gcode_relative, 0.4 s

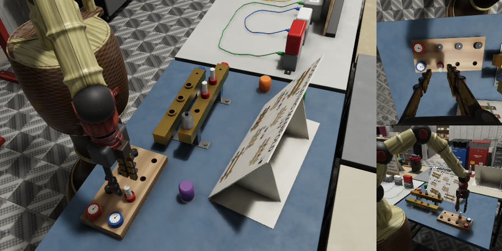R 537 -311 120, 0 0 -100, -16 99 0, 45. Base. Camera 1002 -612 859, -42 54 -73, 84 54 -8

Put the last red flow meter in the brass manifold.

G91 G1 X0.2 Y1.8 Z-3.3
